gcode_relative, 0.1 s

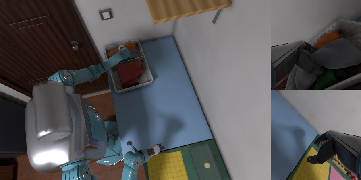R 407 -238 993, 11 1 -99, 99 0 11, 54, tips 15 12 125, 21 81 126, 4 81 125. L 445 585 848, -1 12 -99, 5 -99 -12, 56, tips 15 -12 124, 21 -82 125, 4 -82 125. Base. Camera 363 -256 2044, 5 37 -93, 95 -32 -7

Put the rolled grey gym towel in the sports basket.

T1 G91 G1 X0.0 Y0.0 Z0.0 A0.0 B0.0 C0.0 S53.9
T2 G91 G1 X0.0 Y0.0 Z1.5 A0.0 B0.0 C0.0 S57.0
T2 M100 (thumb) 0.0 2.0 0.0
T2 M100 (index) 0.0 -1.9 0.0
T2 M100 (middle) 0.0 -1.9 0.0
